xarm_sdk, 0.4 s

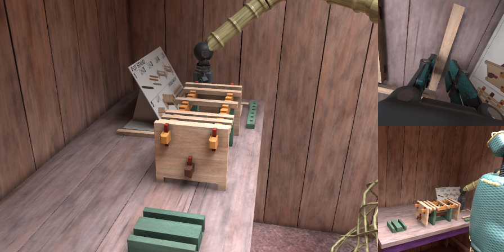R 795 -494 56, 0 0 -100, 100 -8 0, 31. Base. Camera 610 1066 621, 14 -91 -40, -99 -16 0
arm.set_servo_cartesian([794.7, -493.7, 55.7, -180.0, 0.0, 85.4])
arm.set_gripper_position(238)
base.move(0.0, 0.0, 0.0)

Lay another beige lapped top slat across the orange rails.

arm.set_servo_cartesian([794.0, -493.2, 28.4, -180.0, 0.0, 85.4])
